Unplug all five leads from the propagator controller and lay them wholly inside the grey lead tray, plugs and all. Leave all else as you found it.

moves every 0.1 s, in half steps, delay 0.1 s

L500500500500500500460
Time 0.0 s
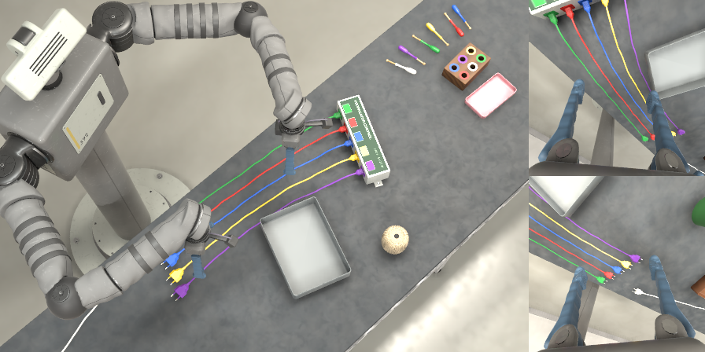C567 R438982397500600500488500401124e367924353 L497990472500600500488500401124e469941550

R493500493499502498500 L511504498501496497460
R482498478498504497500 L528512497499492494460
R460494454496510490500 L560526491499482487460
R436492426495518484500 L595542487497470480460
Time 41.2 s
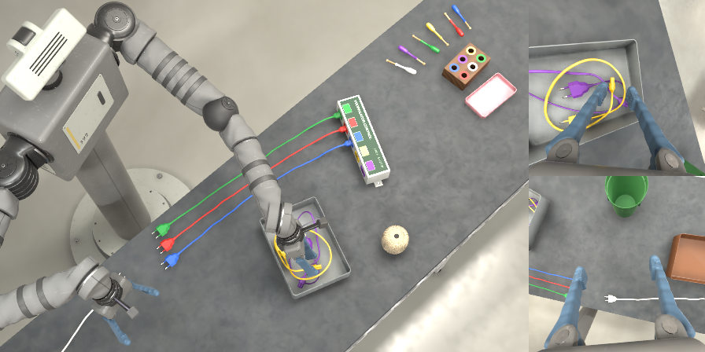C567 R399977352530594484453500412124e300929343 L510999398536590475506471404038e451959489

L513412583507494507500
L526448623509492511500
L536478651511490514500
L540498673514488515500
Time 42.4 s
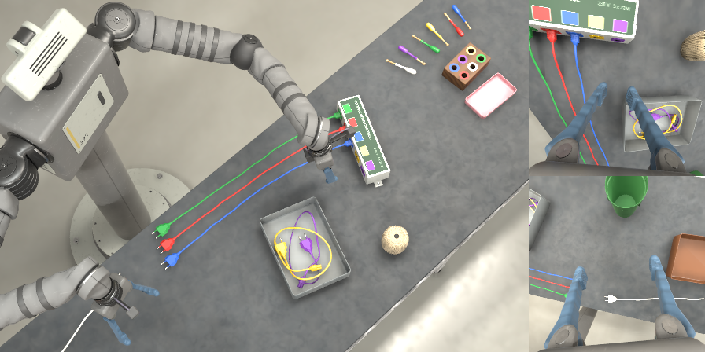C567 R399977352530594484453500412124e300929343 L526999470518598497525493404038e466959539

L542532645513490513500
L542550610508492509500
L541566575506494506500
L533564543
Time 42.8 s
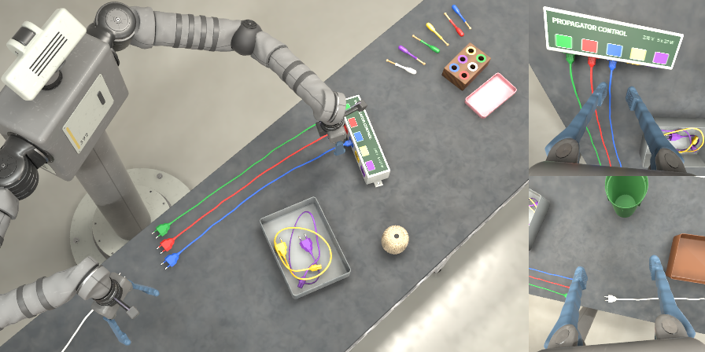C567 R399977352530594484453500412124e300929343 L532999489512599503530499405038e466959547

L525552522
L515532509
hold
L503506501
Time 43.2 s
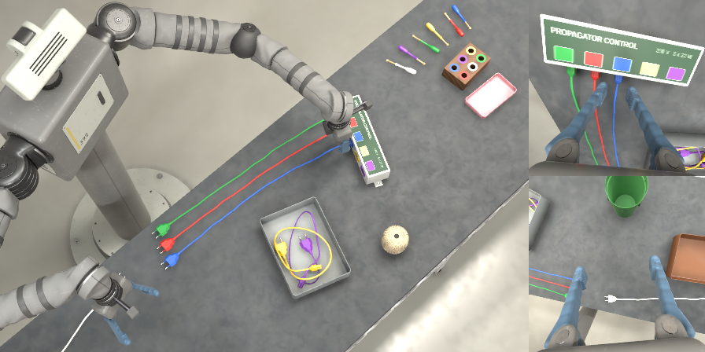C567 R399977352530594484453500412124e300929343 L535999492512599504531500405038e465961545

hold
hold
L500502500
L505512501
L511522503
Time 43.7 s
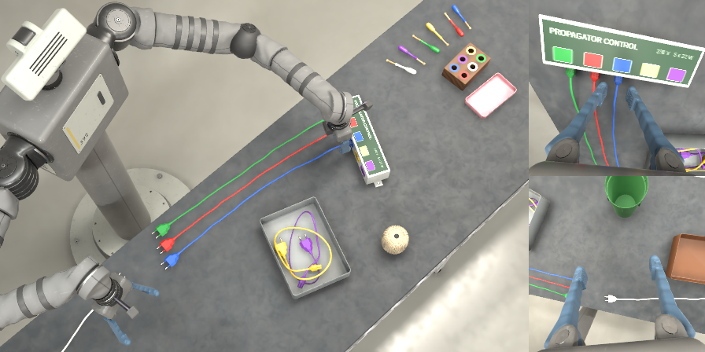C567 R399977352530594484453500412124e300929343 L535999492512599504531500405038e465962545

L515532505
L515532505
L513528506
L509520504500500500470
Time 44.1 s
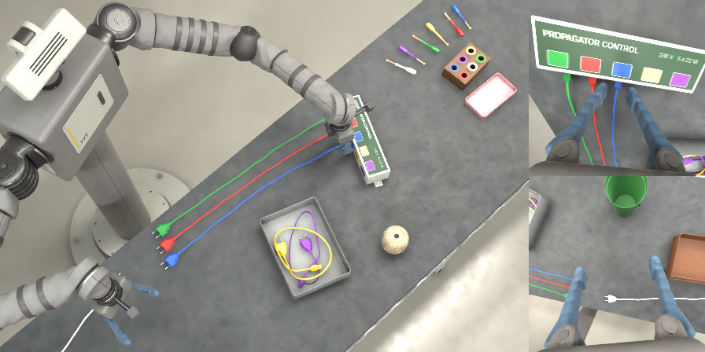C567 R399977352530594484453500412124e300929343 L538999493512599504531500405038e465963543

hold
L503506501
hold
hold
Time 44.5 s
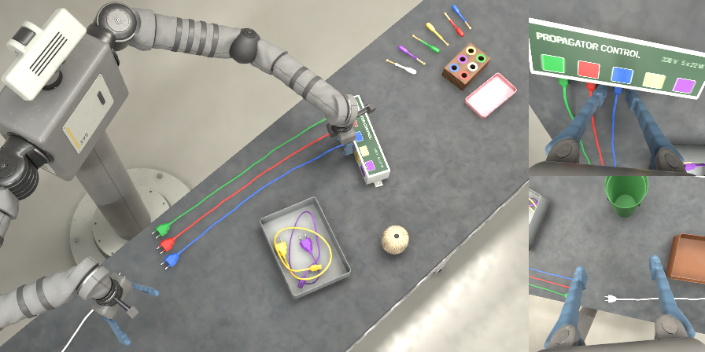C567 R399977352530594484453500412124e300929343 L539999493512599504531500405019e465963542

hold
hold
L495500499
L488500496
L481500495
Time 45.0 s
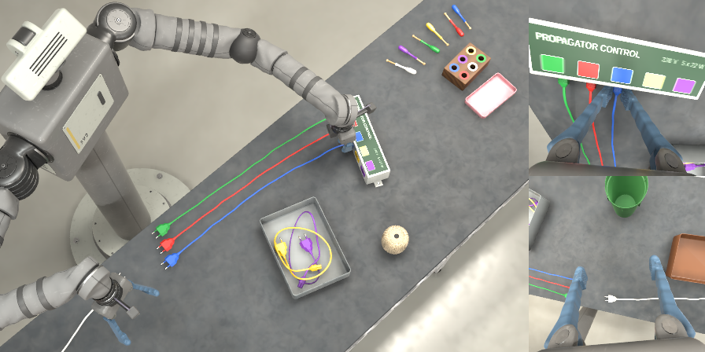C567 R399977352530594484453500412124e300929343 L539999493512599504531500405016e465963542

L474500492
L468500489
L465500489
L459500487
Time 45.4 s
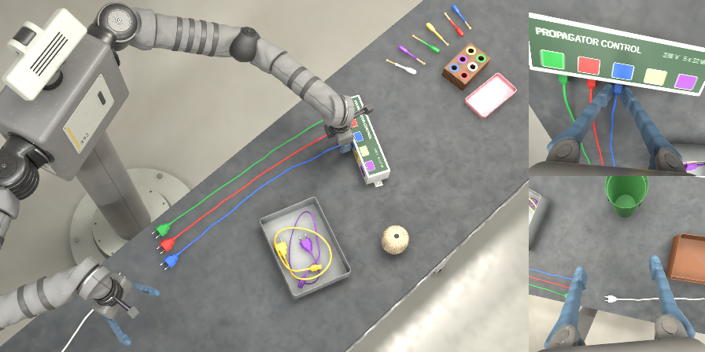C567 R399977352530594484453500412124e300929343 L535999492512599504531500405016e464964545

L467500492
L474500492
hold
hold
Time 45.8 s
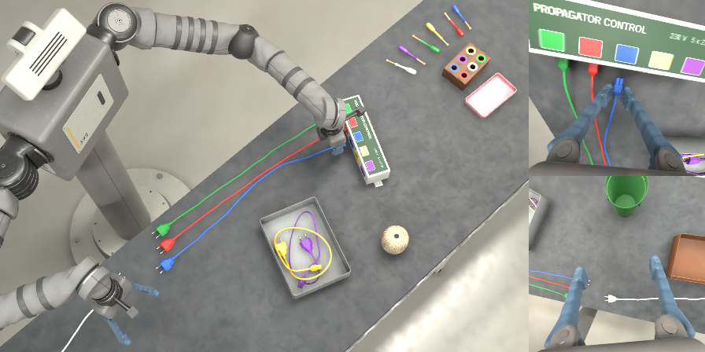C567 R399977352530594484453500412124e300929343 L531999491512599504531500405016e463966547

hold
L500500500
hold
L500498500500502500500
L495492496499504498500
L487480489501506497500
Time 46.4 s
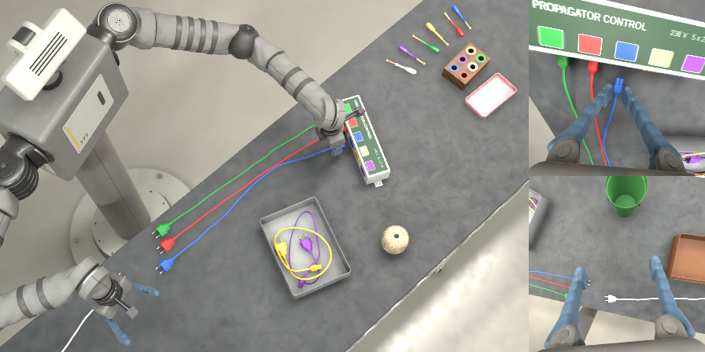C567 R399977352530594484453500412124e300929343 L530999491512599504530500405016e463965547

L474460481502512492500
L462438469503516489500
L447414455503524486500
L433394445504528484500
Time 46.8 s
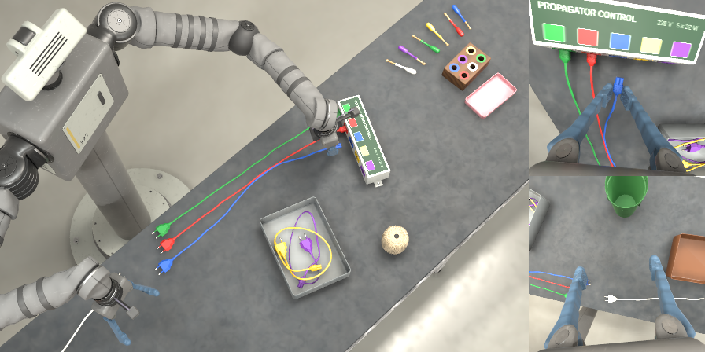C567 R399977352530594484453500412124e300929343 L525999487518598504523499403016e464964551

L423380439504532479500
L415372434503534477500
L414368433503536477500
L413366431503538477500
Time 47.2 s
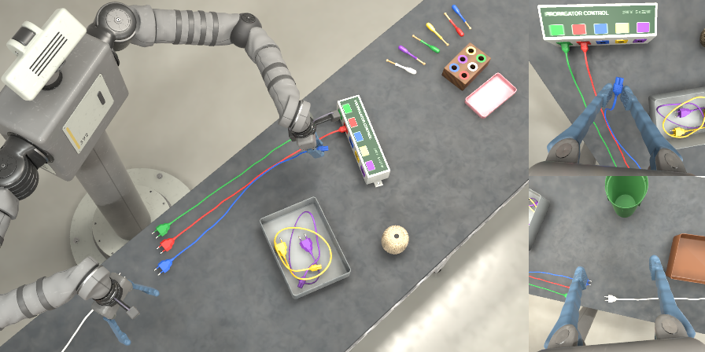C567 R399977352530594484453500412124e300929343 L513999477531595501505499400016e466958553

L415366430501538478500
L414366428498538478500e517436471
L414364428498536478500e517434466
L412364429495536477500
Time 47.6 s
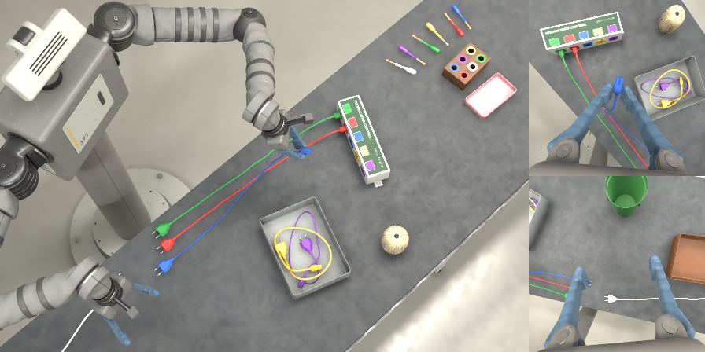C567 R399977352530594484453500412124e300929343 L500980466542590493484500401016e468948549

L412364429495536477500
L414366428494538478500
L417368429491536482500e508426451
L418372431491536485500e504432449
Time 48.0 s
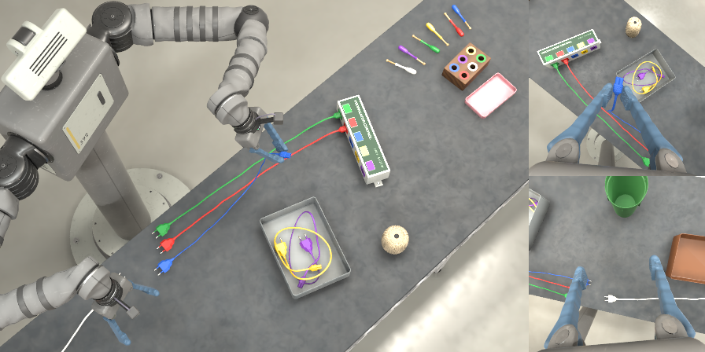C567 R399977352530594484453500412124e300929343 L486959454551584481465500406016e470935542

L423378432487532489500e500440451
L427384434485530495500e498444450
L433390436485528502500e496450451
L437394435485528507500e493456450
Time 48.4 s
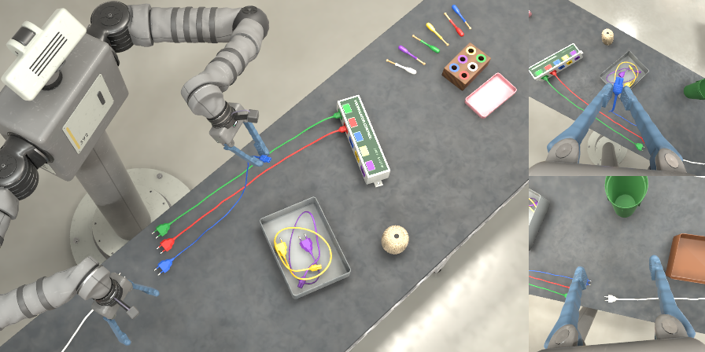C567 R399977352530594484453500412124e300929343 L475940444550580467450495414016e470926534

L439394432483528510500e493462446
L440390429484530512500e490466441
L440384422482534513500e486470431
L438380418482538513500e481470423
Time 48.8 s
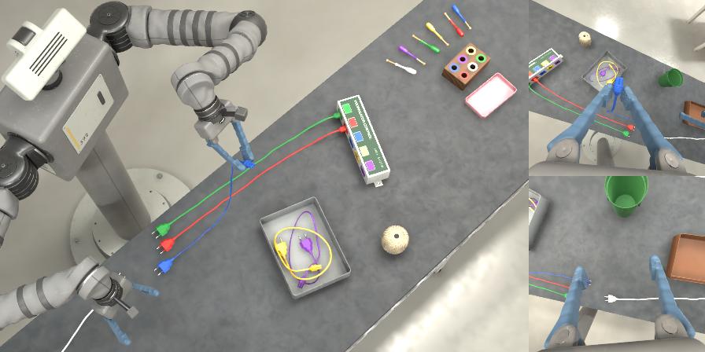C567 R399977352530594484453500412124e300929343 L465923433538580453437485424016e469920525

L435376413482540513500e476466414
L429374410484542512500e470460408
L419376409486540511500e461452405
L408378411486538508500e452442403
